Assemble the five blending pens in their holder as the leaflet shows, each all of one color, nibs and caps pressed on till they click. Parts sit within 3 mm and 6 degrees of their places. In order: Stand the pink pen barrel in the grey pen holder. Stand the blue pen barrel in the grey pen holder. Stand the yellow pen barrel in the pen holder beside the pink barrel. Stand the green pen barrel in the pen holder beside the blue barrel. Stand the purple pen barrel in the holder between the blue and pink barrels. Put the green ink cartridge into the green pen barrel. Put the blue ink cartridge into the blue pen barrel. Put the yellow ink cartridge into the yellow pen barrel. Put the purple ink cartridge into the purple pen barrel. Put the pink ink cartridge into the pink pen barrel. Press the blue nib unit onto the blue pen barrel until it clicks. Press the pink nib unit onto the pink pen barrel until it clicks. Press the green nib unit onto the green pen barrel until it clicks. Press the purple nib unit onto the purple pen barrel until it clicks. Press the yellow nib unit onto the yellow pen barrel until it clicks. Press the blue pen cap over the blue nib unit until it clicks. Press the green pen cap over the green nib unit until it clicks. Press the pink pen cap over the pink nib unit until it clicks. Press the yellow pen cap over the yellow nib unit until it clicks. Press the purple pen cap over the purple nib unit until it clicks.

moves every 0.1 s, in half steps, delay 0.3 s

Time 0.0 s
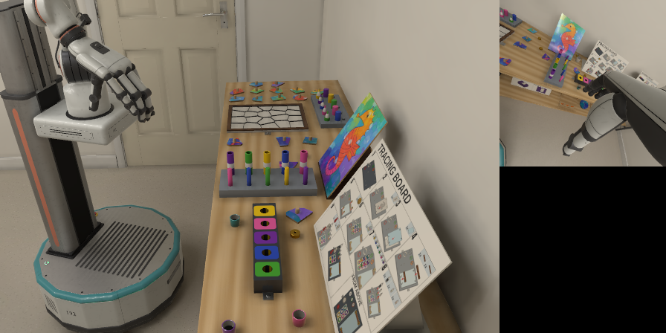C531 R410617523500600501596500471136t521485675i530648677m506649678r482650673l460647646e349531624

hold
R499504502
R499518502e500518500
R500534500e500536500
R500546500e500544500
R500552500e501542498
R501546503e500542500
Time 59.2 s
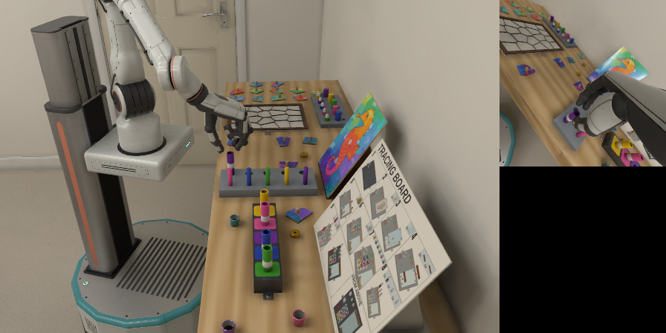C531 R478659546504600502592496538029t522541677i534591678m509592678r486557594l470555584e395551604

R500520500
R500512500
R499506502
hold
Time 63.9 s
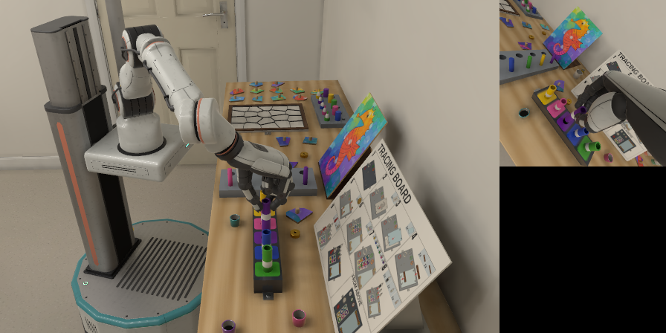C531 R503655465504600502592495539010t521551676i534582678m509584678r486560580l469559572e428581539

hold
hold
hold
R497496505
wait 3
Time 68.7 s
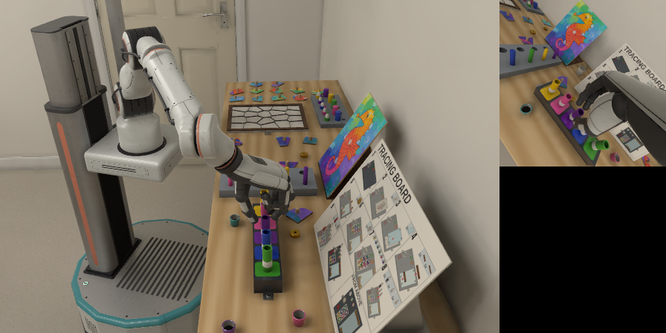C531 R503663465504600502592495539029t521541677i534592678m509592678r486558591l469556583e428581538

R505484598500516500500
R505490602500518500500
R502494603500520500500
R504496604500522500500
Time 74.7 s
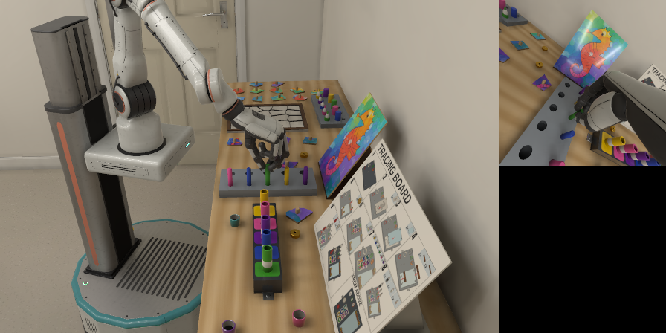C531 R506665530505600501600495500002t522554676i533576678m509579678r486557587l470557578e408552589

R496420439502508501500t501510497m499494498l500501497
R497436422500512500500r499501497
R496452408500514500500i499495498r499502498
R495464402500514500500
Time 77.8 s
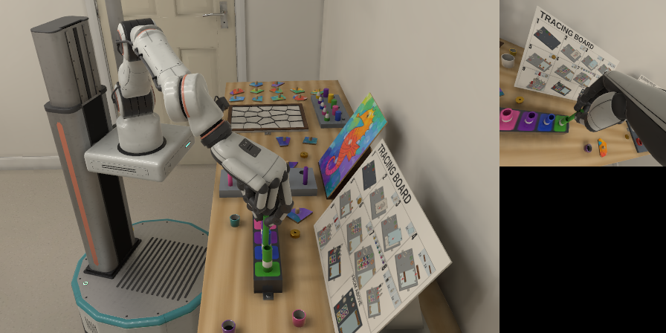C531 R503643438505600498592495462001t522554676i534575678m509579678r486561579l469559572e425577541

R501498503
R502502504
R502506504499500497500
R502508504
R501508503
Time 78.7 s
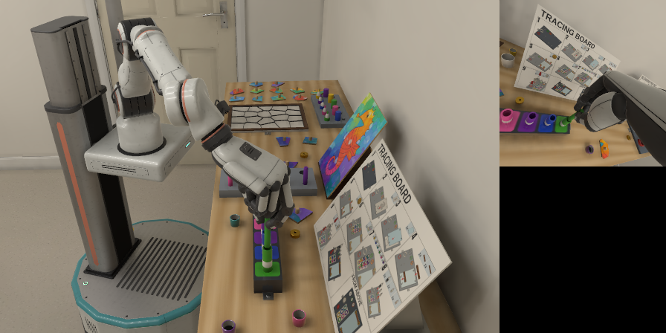C531 R504645439506600498592494462001t522554676i534575678m509579678r486561579l469559572e424577542

hold
hold
R499496502
hold
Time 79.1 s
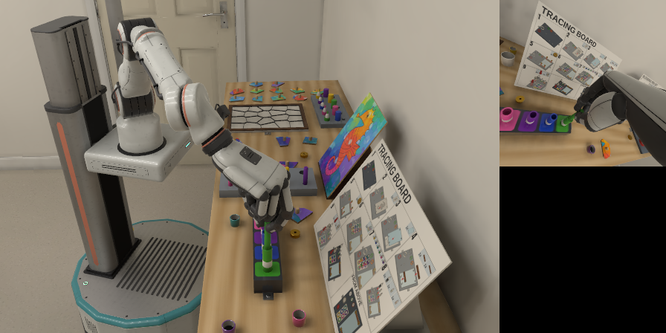C531 R504647439506600498592494462001t522554676i534575678m509579678r486561579l469559572e425577542

R499504502
R498524503
R498544503
R499552502
R499548502
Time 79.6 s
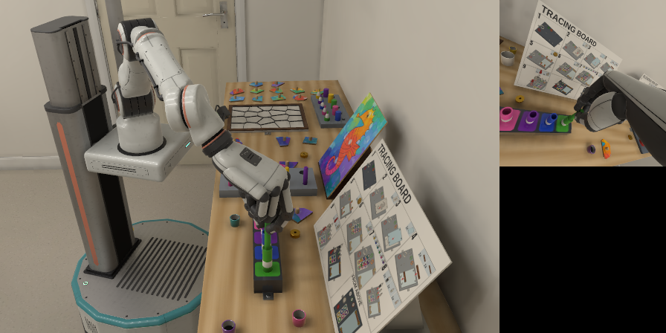C531 R504648439506600498592494462001t522554676i534575678m509579678r486561579l469559572e425577541

R499530502
R498510503
R498498503t498507498m500494497
hold
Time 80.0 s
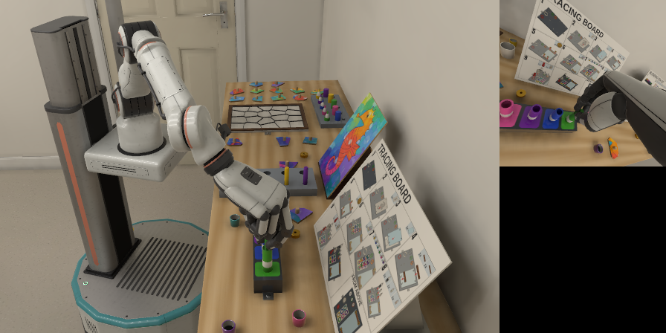C531 R504659439506600498592494462001t522554676i534575678m509579678r486561579l469559572e425578540

hold
Rt499505499m500496498
Rt500501500i500499500m500499500
Rt500499500i500501500m500501500
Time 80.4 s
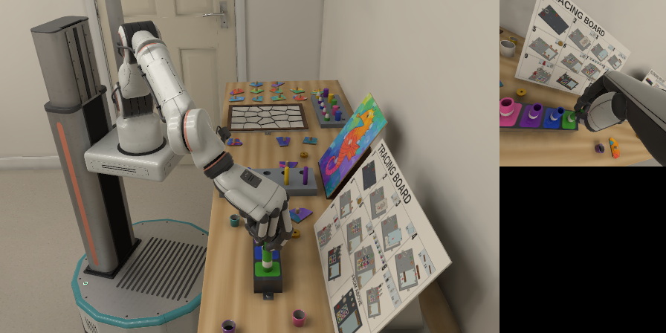C531 R504660439506600498592494462001t521554676i534575678m509579678r486561579l469559572e425578540

Rt500499500i500502500m500501500
Rt500498500i500503500m500502500
Rt500497500i500503500m500503500
Rt500493500i500510500m500507500r500499502l500499502
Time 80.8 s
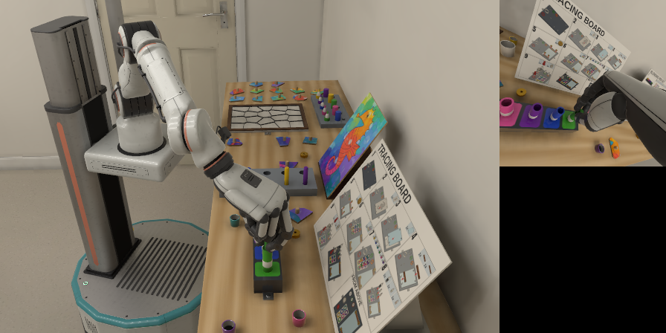C531 R504660439506600498592494462003t521553677i534575678m509580678r486561579l469559572e425578540

Rt500495500i500510500r500495505l501496504
Rm500503500r500499507l501497507
Rr500499505l501499505
R499496502r499502506l501500503
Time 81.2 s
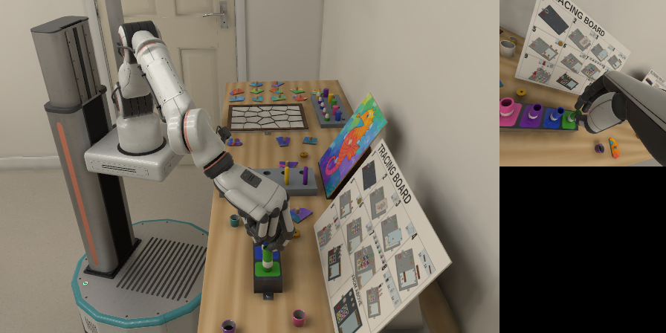C531 R504660439506600498592494462015t521548677i534582678m509585678r486560581l469558574e425578540

R499492502l500500502
R499486506r500500503l500500502
R497480517r500500503l500500502
R495476535r500499502l501500502
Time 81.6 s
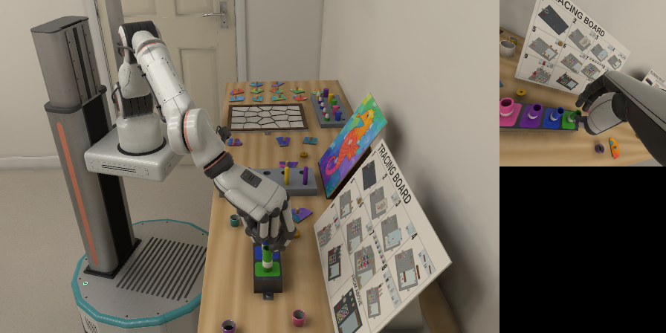C531 R504660439506600498592494462020t521546677i534587678m509587678r486559587l470556579e425578540

R491480563500498500500r500499502l501500503
R489484590500496500500
R488488603502492501500r500499501
R486492609502490501500r500499501
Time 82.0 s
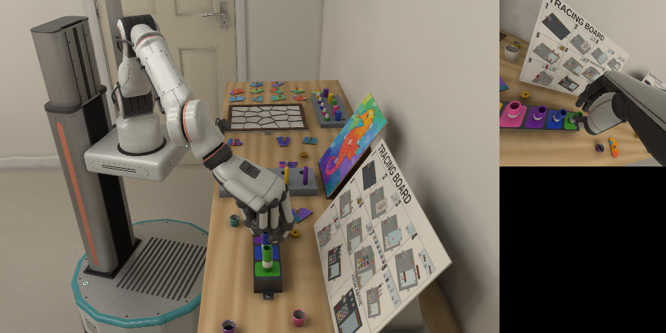C531 R503657442506600498592493462020t521546677i534587678m509587678r486559592l469556582e424575543

R484496608503490502500r500499501
R486498609502488504500
R487498607503488502500
R486498609503488502500
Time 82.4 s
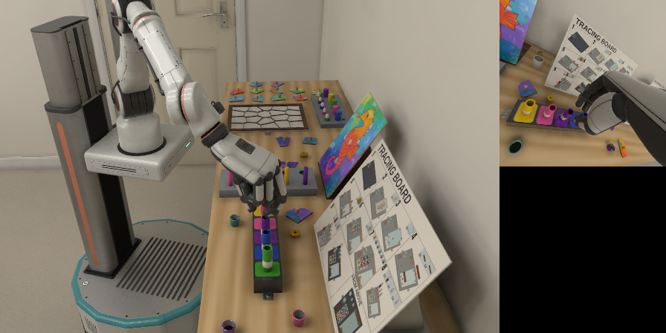C531 R500655465507600498594493467020t521546677i534587678m509587678r486557593l470556584e419563558

R487498607503486502500
R487500607503486502500
R487504607503488502500
R487506607503488502500
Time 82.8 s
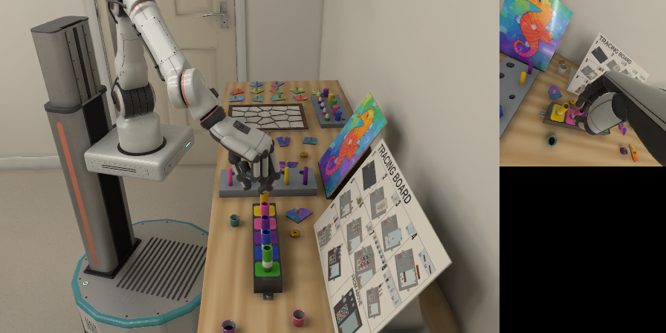C531 R497654488506600498597494475020t521546677i534587678m509587678r486557594l470556584e413556574

R487508607503490502500
R488512603502492501500
R489520590502494501500
R492524570
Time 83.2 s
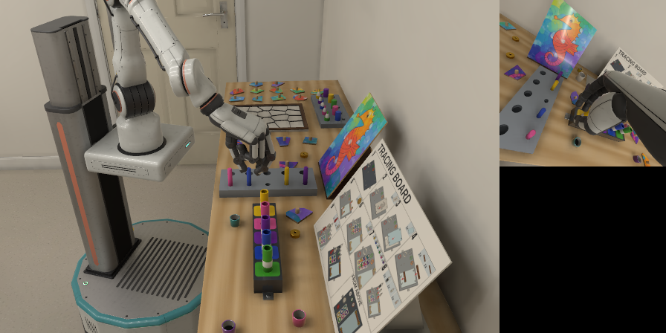C531 R495656512505600499599495484020t521546677i534587678m509587678r486557594l470556584e405552588

R495522542504498500500
R497518520
R500512504
R499506502
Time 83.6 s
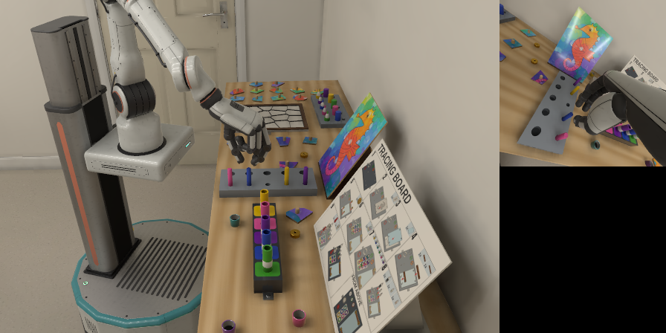C531 R493659528504600499599496487020t521546677i534587678m509587678r486557594l470556584e398551600

hold
hold
R500500500
hold
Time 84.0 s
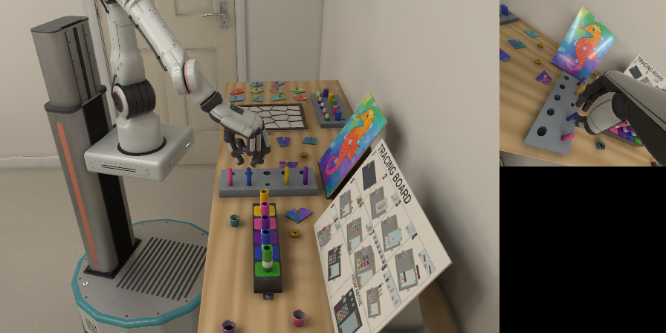C531 R492662531504600500599496487020t521546677i534587678m509587678r486557594l470556584e398551599

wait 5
R499500497
hold
R500500500
hold
hold
R498508499
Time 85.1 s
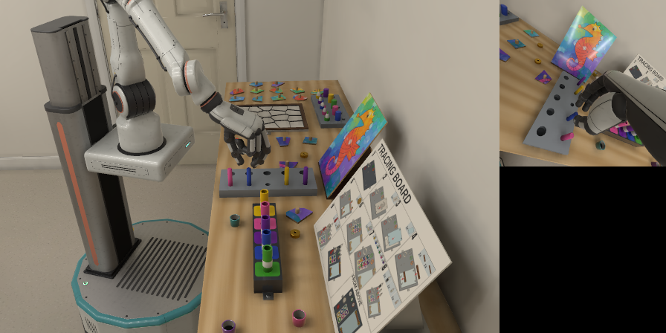C531 R492663530504600501599496487020t521546677i534587678m509587678r486557594l470556584e398551599

R498520499
R498526499
R500526500
R500518500
R499512502
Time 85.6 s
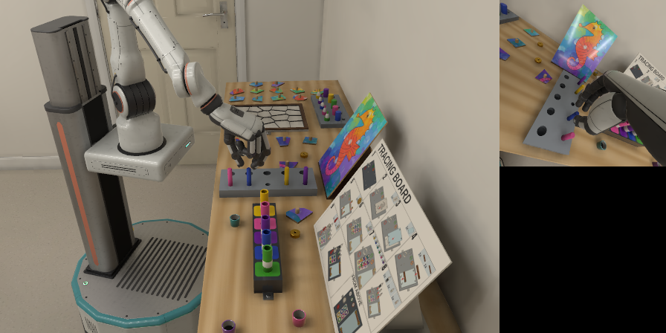C531 R492665530504600501599496487020t521546677i534587678m509587678r486557594l470556584e399551598

R499506502
hold
R500500500
hold
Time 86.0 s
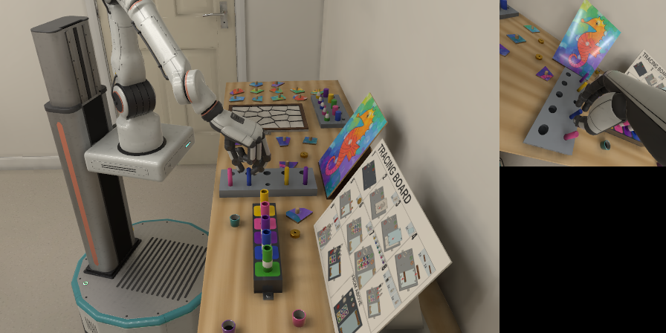C531 R492669530504600501599496487020t521546677i534587678m509587678r486557594l470556584e401551596

hold
Rt500501500i500499500m500498500
R497500501t500505500i500495500m500495500
Rm500495500
Rt500505500i500495500m500494500
Rt500504500i500495500m500494500
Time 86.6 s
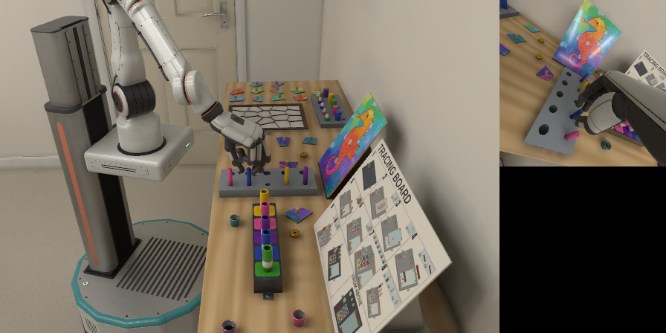C531 R492669530504600501599496487019t521546677i534587678m509587678r486557594l470556584e401551596

Rt500504500i500495500m500494500
Rt500504500i500495500m500494500
Rt500499500m500500499
Rt500505498i499498499m500498498r500500499
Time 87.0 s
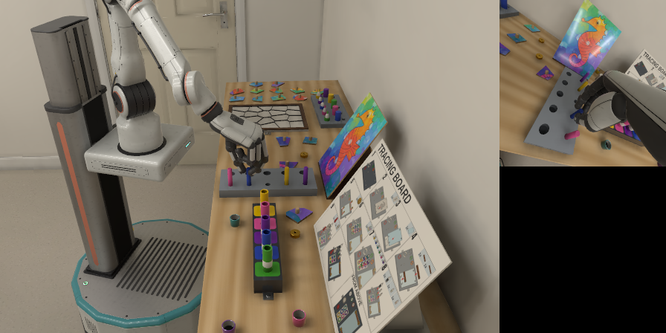C531 R492670530504600501599496487006t521552677i534580678m509579678r486557594l470556584e401551596

Rt501510496i499497498m499496497r500500496l501500497
Rl501501496
R500490500t501508498r500500496
R500476500i499495498m500497499r500500496l501501496
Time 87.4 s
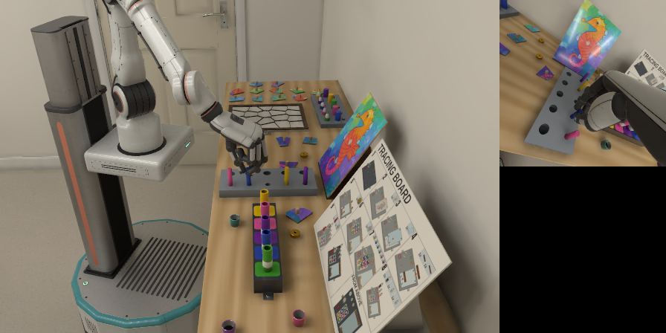C531 R492670530504600501599496487003t521553677i534578678m509577678r486557593l470556584e401551596

R498452499r500500496
R498430496r500501496l500501497
R501412484r500501496l500501497
R503408469t500509497i498495498r500501496l500501497
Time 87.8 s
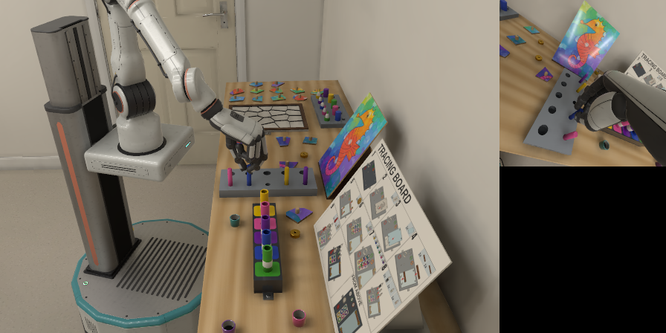C531 R492667530504600501599496487001t522555676i534579678m508575677r486557588l470557580e400551597

R507416448t501510497i498494498m500497498r500501496l500501497
R510428428500500500500l500501497
R512448413r499502498
R513464404r499502498
